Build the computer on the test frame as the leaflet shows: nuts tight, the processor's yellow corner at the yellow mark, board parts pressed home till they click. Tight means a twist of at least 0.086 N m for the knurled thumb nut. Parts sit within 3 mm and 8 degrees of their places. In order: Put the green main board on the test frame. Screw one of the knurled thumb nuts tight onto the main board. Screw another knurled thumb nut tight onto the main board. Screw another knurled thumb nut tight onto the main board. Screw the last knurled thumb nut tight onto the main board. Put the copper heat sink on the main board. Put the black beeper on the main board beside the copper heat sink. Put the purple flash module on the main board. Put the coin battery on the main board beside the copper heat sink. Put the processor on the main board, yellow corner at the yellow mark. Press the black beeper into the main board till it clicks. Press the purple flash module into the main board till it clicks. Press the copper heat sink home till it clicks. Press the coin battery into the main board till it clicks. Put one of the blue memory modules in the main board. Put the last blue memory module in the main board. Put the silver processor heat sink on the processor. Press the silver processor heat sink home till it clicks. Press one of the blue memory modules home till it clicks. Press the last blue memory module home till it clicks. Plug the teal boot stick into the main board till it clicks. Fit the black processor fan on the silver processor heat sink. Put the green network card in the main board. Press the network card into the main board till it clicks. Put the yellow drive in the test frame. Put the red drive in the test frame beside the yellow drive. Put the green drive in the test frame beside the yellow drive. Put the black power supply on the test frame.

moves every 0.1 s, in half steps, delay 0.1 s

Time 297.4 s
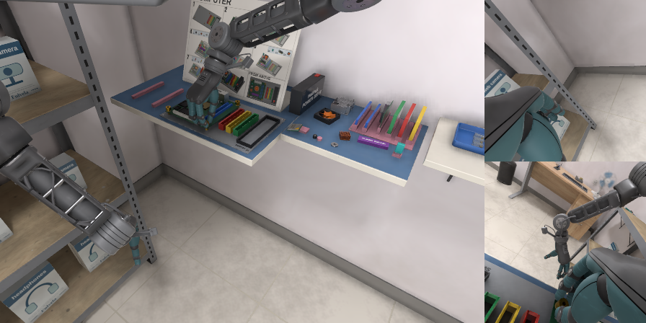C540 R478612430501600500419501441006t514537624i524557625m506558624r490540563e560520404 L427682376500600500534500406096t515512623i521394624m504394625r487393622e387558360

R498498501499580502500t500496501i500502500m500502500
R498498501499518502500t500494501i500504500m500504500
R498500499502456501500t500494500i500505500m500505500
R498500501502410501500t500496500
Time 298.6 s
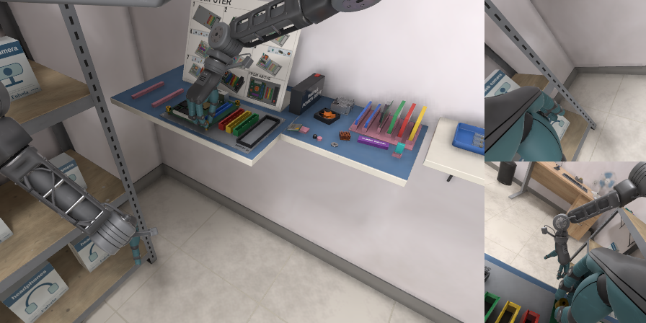C540 R478612430501600500419501442006t515537624i524558625m506558624r490540564e560520404 L427682376500600500534500406096t515512623i521394624m504394625r487393622e386559360

R498498499499580502500t500496501i500502500m500503501r500500502
R498498501499518502500t500495500i500504500m500505500r500500502
R498500499502456501500t500495500i500504500m500505500
R498500501502410501500
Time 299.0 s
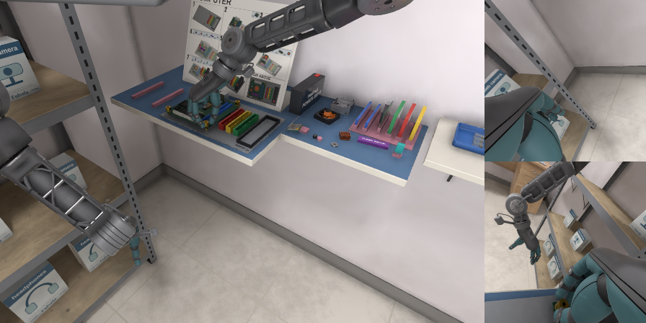C540 R478611430500600500409500457015t514532624i524561625m506563624r490540566e564520402 L427682376500600500534500406096t515512623i521394624m504394625r487393622e387558360

R500500500500392500500t501505500i500496500m500497501e425500563
R500500500500398500500
R502500501500420500500i500495500m500496500
R502500499498480499500t500502500i500499500m500500499
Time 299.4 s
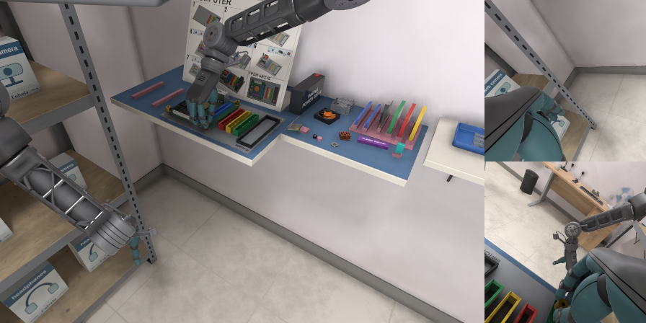C540 R478612430499600500457500410010t515534625i524559626m506560625r490540566e550520412 L427682376500600500534500406096t515512623i521394624m504394625r487393622e387559360

R500500500499544498500t501511496i499495498m500496498r500500499e530498481
R501500498501590498500t502521491i498491496m500492496r500500497
R498500499500608500500t502520492
R498498499499602502500t502521491i498490496m499492496r500500497e566496445
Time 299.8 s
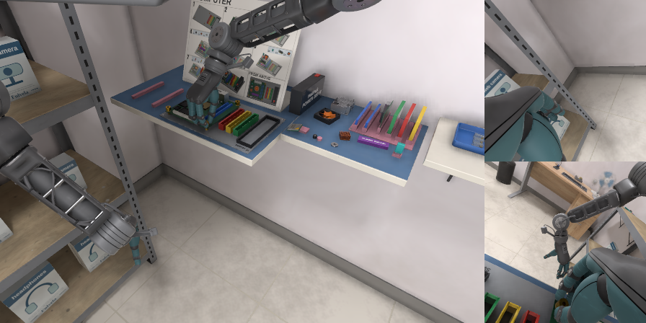C540 R478612430501600500418500442006t515537624i524557625m506558624r490540564e560520404 L427682376500600500534500406096t515512623i521394624m504394625r487393622e387558360

R498498501499584502500t503523491i498489496m499491496r500500497
R498498501499550502500t503525489i497488495m499490495
Rt503522491i497489496m500492496r500500497
Rt503524490m500490496r500500497
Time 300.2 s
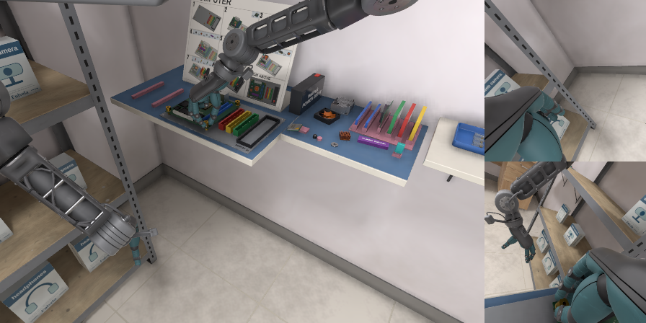C540 R478612429500600499402500478006t515537624i523557625m506558624r490540560e567519398 L427682376500600500534500406096t515512623i521394624m504394625r487393622e387558360

Rt503525489i498488495m500490495
Rt502519492i499491496m500492496
R497498503502494501500t501507498i499497499m500498499r500500501
R497498503500486500500t500499500i499501500m500501500
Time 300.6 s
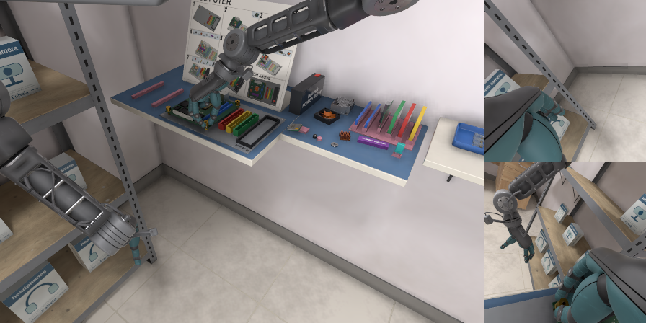C540 R478612430499600500403499477006t515536624i524557625m506558624r490540558e567519398 L427682376500600500534500406096t515512623i521394624m504394625r487393622e387558360

R498498501501466498500t500497500i499503500m499504500
R498500501501442498500t499497500i500504500m500505500
R499500502502412501500e443502551
R500500500500394500500t500500501i501497500m501498501r500500507
